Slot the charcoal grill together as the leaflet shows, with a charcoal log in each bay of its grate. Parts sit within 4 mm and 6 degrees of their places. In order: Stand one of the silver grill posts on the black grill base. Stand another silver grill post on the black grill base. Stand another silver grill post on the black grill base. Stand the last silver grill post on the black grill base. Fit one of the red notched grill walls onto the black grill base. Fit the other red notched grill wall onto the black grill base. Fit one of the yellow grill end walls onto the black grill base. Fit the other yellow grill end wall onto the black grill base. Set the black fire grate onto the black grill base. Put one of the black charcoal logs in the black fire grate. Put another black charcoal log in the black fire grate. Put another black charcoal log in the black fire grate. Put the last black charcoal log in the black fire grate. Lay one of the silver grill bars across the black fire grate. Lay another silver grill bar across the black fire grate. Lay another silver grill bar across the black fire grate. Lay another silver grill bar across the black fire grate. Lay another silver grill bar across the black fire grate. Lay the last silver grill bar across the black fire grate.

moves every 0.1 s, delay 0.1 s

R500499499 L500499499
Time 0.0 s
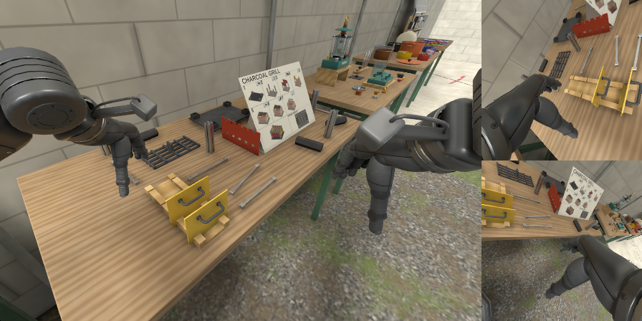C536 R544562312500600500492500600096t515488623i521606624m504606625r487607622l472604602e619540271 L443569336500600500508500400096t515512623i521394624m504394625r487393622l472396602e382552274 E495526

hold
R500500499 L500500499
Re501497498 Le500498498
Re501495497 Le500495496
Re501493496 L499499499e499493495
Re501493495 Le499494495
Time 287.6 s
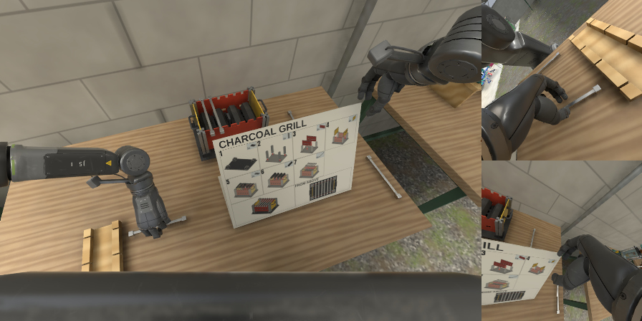C558 R571588346500600500509500600040t515519624i524575626m506574625r490540566l478539560e628538267 L433662295500600500471500596016t515469624i524438625m506438625r490460566l479461560e377567288 E500558

L500507500t500496500i500505500m500505500
L500502500500500500500t500495500i500505500m500505500
Lt499495500i500506500m500505500
Lt499499500i500503500m500501500
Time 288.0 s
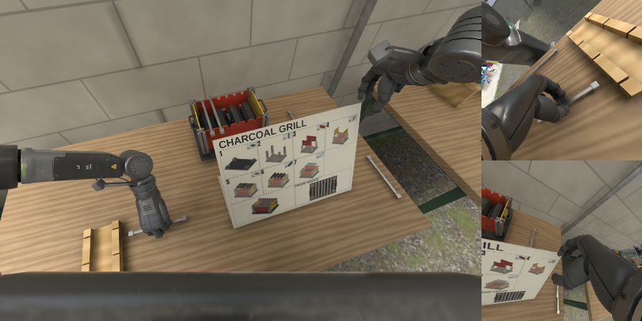C558 R571588346500600500509500600040t515519624i524575626m506574625r490540566l478539560e628538267 L433665295500600500471500596006t516465625i524444626m506444626r490460566l479461560e379569289 E500558

Lt500495498i499502498m500502498l500500499
Lt501490496i499504498m500504497r500500497l500500497
Li499503498l501500497
Lt501490497i499505498r500500497
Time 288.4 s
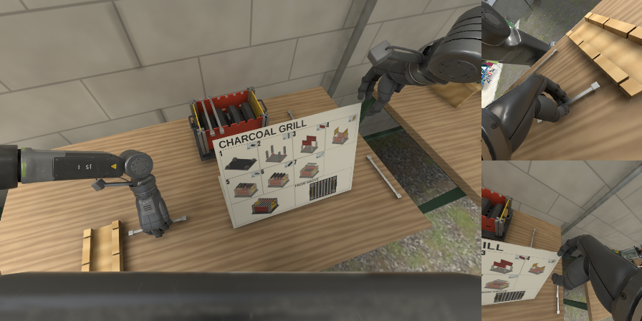C558 R571588346500600500509500600040t515519624i524575626m506574625r490540566l478539560e628538267 L433665295500600500471500596004t515464624i524445625m506445625r490460565l479461559e379569289 E500558

Lr500500497l501499497
hold
hold
L500500499r500500497l500500498
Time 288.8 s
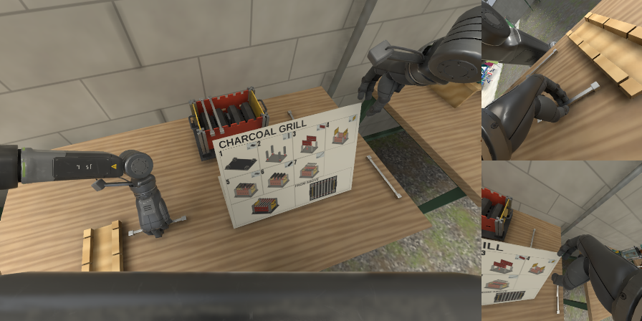C558 R571588346500600500509500600040t515519624i524575626m506574625r490540566l478539560e628538267 L433665295500600500471500596004t515464624i524445625m507445625r490460561l479460555e379569289 E500558

hold
hold
L500497500i499504499r500499498l500499498
L501493502500499500500
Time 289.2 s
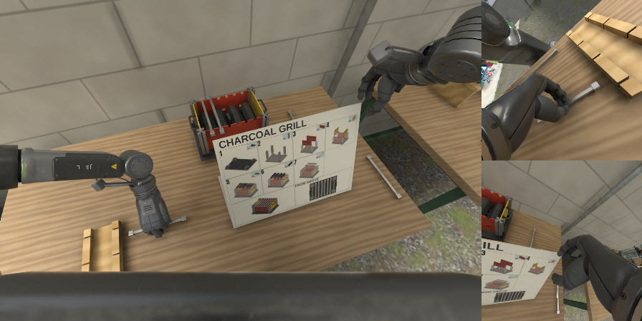C558 R571588346500600500509500600040t515519624i524575626m506574625r490540566l478539560e628538267 L433665295500600500471500596004t516464624i524445625m507445625r491460558l479460553e379569289 E500558

L503484507500496500500
L507475512500492500500i499505498r499499499l500499499
L511467520500487500500
L515462526500483500500
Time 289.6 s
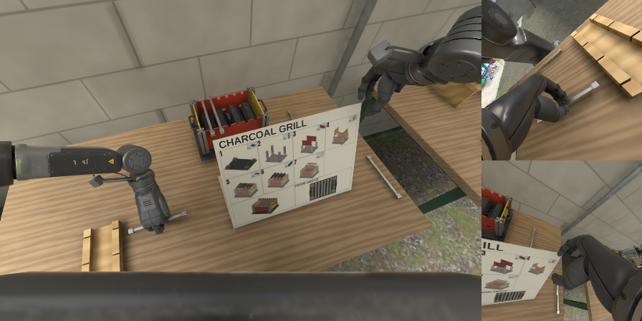C558 R571588346500600500509500600040t515519624i524575626m506574625r490540566l478539560e628538267 L434660297500600500466500594004t516464624i524445626m507445625r490459557l479459551e378567288 E500558

L517460531500480500500m499505498r500498499e500483505
L518461532500480500500
L518461533500480500500
L518460533500479500500
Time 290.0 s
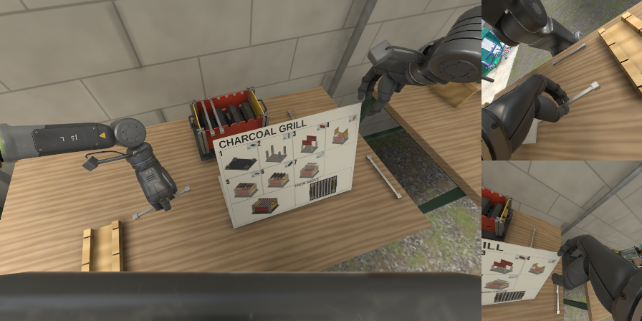C558 R571588345500600500509500600040t515519624i524575626m506574625r490540566l478539560e628538267 L440645309500600500444500583004t516464624i524445625m506445625r490457556l478458551e377561290 E500558

L518460533500479500500
L519461533500479500500
L519464534500479500500
L520468536501479500500
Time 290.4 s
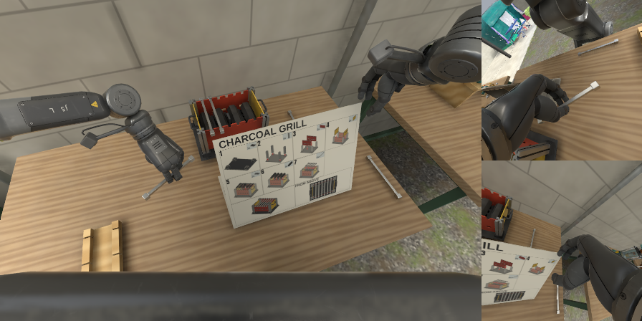C558 R571588345500600500509500600040t515519624i524575626m506574625r490540566l478539560e628538267 L448630322500600499423500564004t516464624i524445625m506445625r490457556l478458551e379556292 E500558

L522477539501479500500
L523486541501479499500
L525492545500479499500
L525496546500479500500e525498522
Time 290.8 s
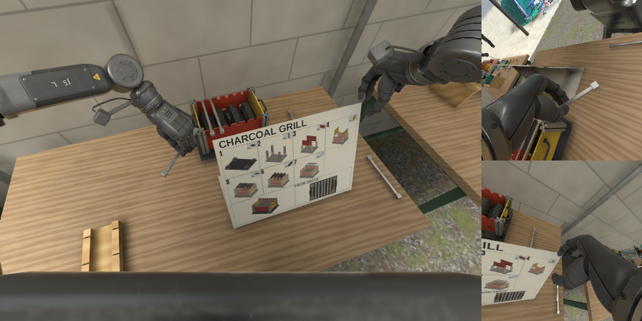C558 R571588345500600500509500600040t515519624i524575626m506574625r490540566l478539560e628538267 L456621337500600500408500539004t516464624i524445625m506445625r490457556l478458551e384553298 E500558

L526499546501479500500e528498523
L526499547501479500500e529498521
L526499546501479500500
L525499546501479500500
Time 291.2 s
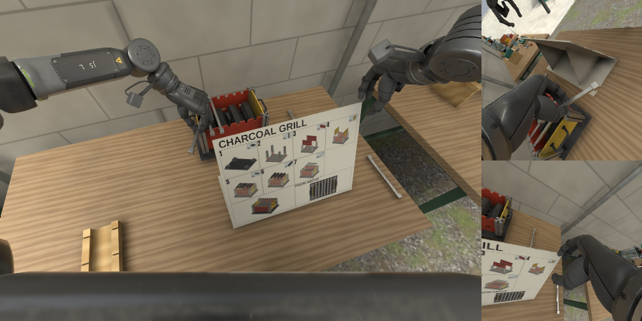C558 R571588345500600500509500600040t515519624i524575626m506574625r490540566l478539560e628538267 L467620356500600499401500511004t516464624i524445625m506445625r490457556l478458551e394552306 E500558

L525500546501479500500
L524501544501481500500
L521503538501483501500
L517507531501486501500
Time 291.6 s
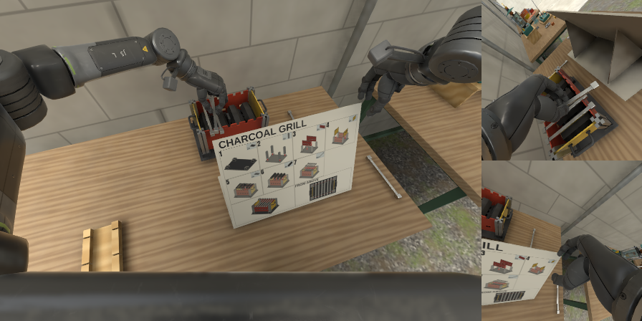C558 R571588345500600500509500600040t515519624i524575626m506574625r490540566l478539560e628538267 L477620374500600499401500483004t516464624i524445625m506445625r490457556l478458551e408553313 E500558

L510511520501490500500
L505514511501495500500
L500514504501498500500
L499512500
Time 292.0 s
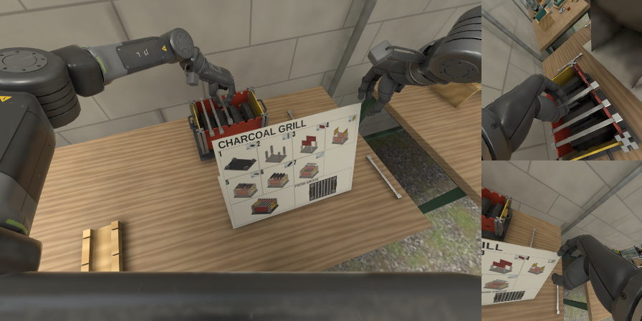C558 R571588345500600500509500600040t515519624i524575626m506574625r490540566l478539560e627538267 L482624384500600499405500469004t516464624i524445625m506445625r490457556l478458551e417555317 E500558

L498507499
L499503498501500500500
L499500499
hold
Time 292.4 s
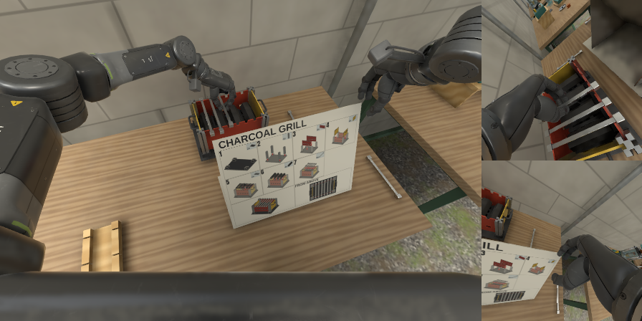C558 R571588345500600500509500600040t515519624i524575626m506574625r490540566l478539560e628538267 L482628384500600500405500469004t516464624i524445625m506445625r490457556l478458551e419558317 E500558

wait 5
L499498498
hold
hold
hold
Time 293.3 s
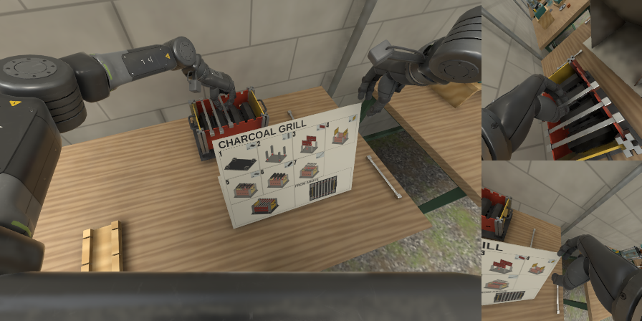C558 R571588345500600500509500600040t515519624i524575626m506574625r490540566l478539560e628538267 L482628384500600501405500469004t516464624i524445625m506445625r490457556l478458551e418558317 E500558

L498498498501500501500
L498498498503500501500
L498498498504500501500
L498498498503499501500
hold
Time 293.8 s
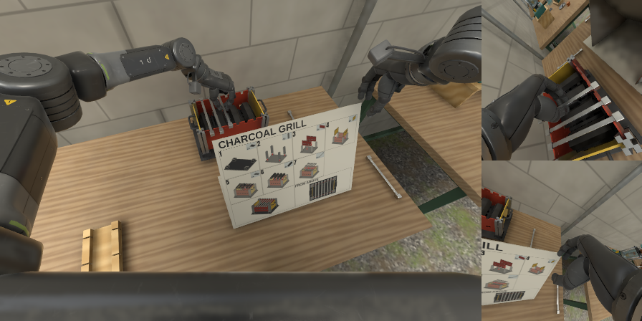C558 R571588345500600500509500600040t515519624i524575626m506574625r490540566l478539560e628538267 L482628384498600504405500469004t516464624i524445625m506445625r490457556l478458551e417557316 E500558

L499498499501500500500
hold
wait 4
L499500499
L500501500
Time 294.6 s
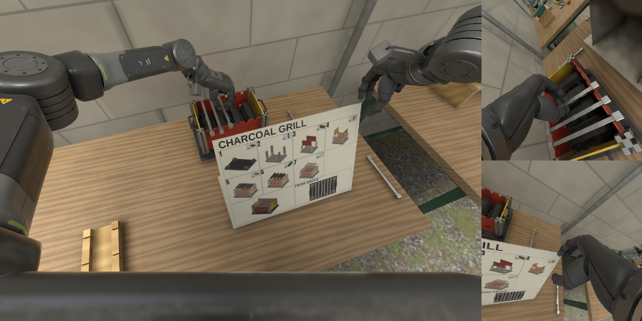C558 R571588345500600500509500600040t515519624i524575626m506574625r490540566l478539560e628538267 L482628384498600505405500468004t516464624i524445625m506445625r490457556l478458551e416556316 E500558

L500504500
L500506499
L499508499
L499507499
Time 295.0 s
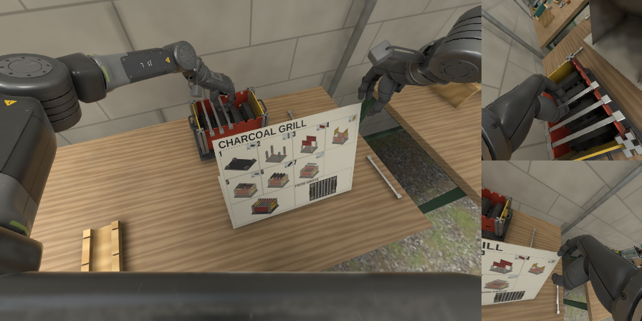C558 R571588345500600500509500600040t515519624i524575626m506574625r490540566l478539560e628538267 L482630384498600505405500468004t515464624i524445625m506445625r490457556l478458551e417557316 E500558

L499505499
hold
L499500499
hold
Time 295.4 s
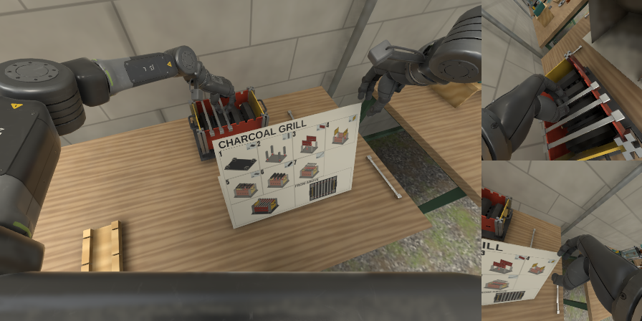C558 R571588345500600500509500600040t515519624i524575626m506574625r490540566l478539560e628538267 L482632384498600505405500468004t515464624i524445625m506445625r490457556l478458551e417559316 E500558

hold
hold
L499498498t501495499i499502499m500502499
L499496498t500499500i500500501m500501500
L498490497t500501500i500499500m500499500
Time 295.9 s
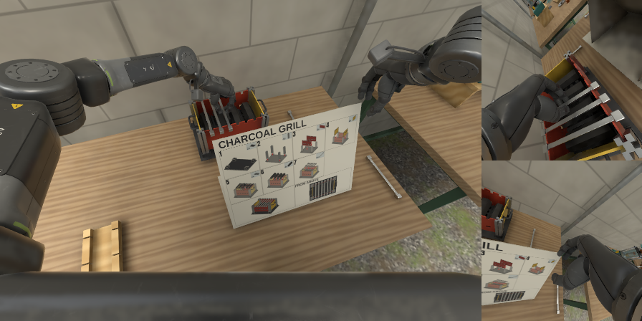C558 R571588345500600500509500600040t515519624i524575626m506574625r490540566l478539560e628538267 L482632384498600505405500468005t515464625i524445625m506445625r490457556l478458551e417559316 E500558

L497484495500501500500t500501500i500498500m500498500
L494479487500504500500t500502499i500498499m500497499
L489480476500508500500t500506500i500492500m500492500r500502504l500501503
L483484463500512500500t500511500i500488500m500488500
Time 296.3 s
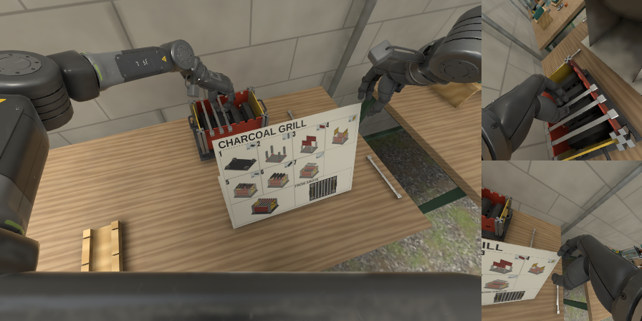C558 R571588345500600500509500600040t515519624i524575626m506574625r490540566l478539560e627538267 L480626381498600505404499471009t515466624i524442625m506442625r490457556l478458551e414555316 E500558

L478490453499515500500t500509500r500502507l501502506
L475494446499517500500
L475497443499518500500l500500503
L475498442499518499500r500500502l500500502
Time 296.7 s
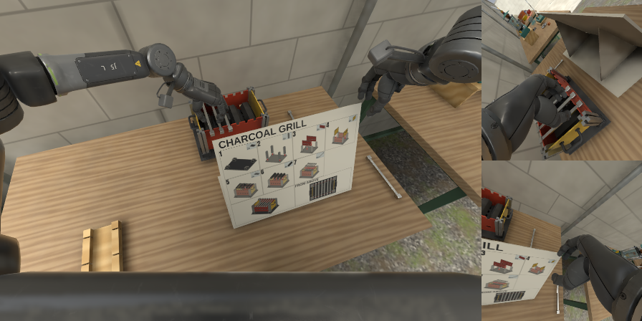C558 R571588345500600500509500600040t515519624i524575626m506574625r490540566l478539560e628538267 L472623363499600506400499491029t515475624i524431625m506431625r490459563l479461557e399551309 E500558

L475498442498519500500r500500502l500500502
L475499442498519500500r500500502
L476500441498519500500r500500502
L479502440498519500500
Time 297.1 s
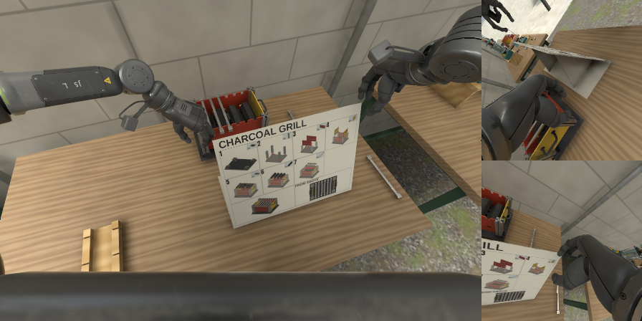C558 R571588345500600500509500600040t515519624i524575626m506574625r490540566l478539560e628538267 L463622341500600505401499516030t515476624i524431625m506431625r490459565l478461559e385551299 E500558

L481505440499519500500
L484507439499520500500e481501477
L485508439498519501500e484501479
L487509440498519501500e485501480
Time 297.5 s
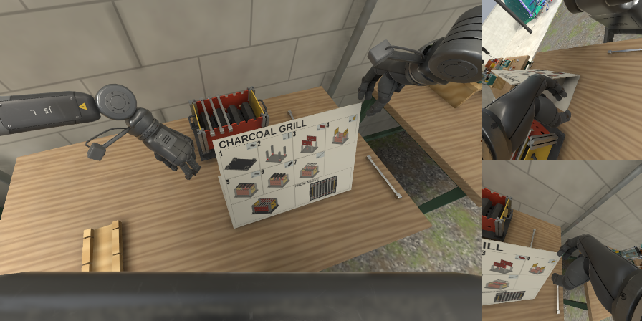C558 R571588346500600500509500600040t515519624i524575626m506574625r490540566l478539560e628538267 L456625317501600503409500541030t515476624i524431625m506431625r490460566l479461559e376551289 E500558

L488511440499519501500e488503482
L492513441499519500500e491504486
L496516441499519500500
L501521443499519501500
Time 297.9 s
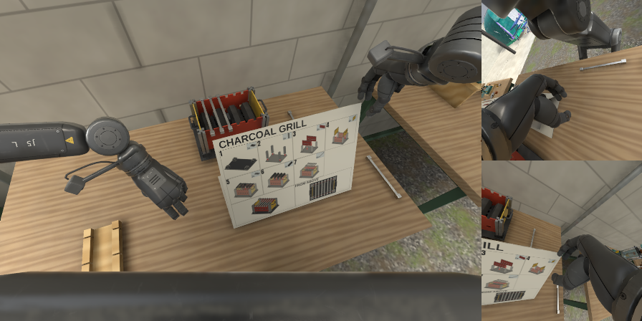C558 R571588346500600500509500600040t515519624i524575626m506574625r490540566l478539560e628538268 L452630294501600502423500563030t515476624i524431625m506431625r490460566l479461559e371552282 E500558

L505524444499519501500
L507525446499519501500
L508526446499519500500
L508527446499519500500e521525522
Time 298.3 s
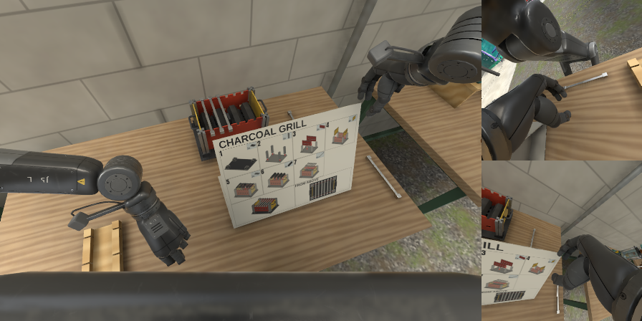C558 R571588346500600500509500600040t515519624i524575626m506574625r490540566l478539560e628538268 L454639272500600501442499581030t515476624i524431625m506431625r490460566l479461559e372558284 E500558

L508526448499518500500e523532519
L507526455499515500500e521538511
L506525465499512500500e518536506
L503521479500507500500
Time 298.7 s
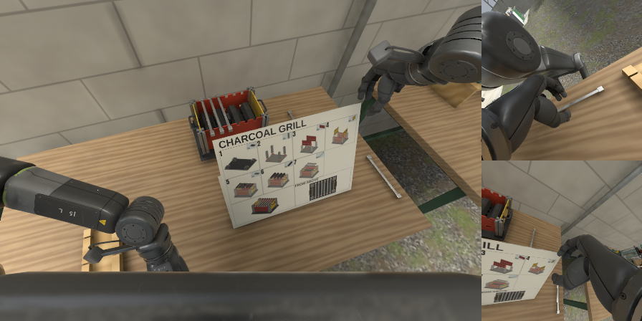C558 R571588346500600500509500600040t515519624i524575626m506574625r490540566l478539560e628538268 L457650253500600500462500592030t515476624i524431625m506431625r490460566l479461559e380570291 E500558

L501516489500504500500
L500510496
L500506499
hold
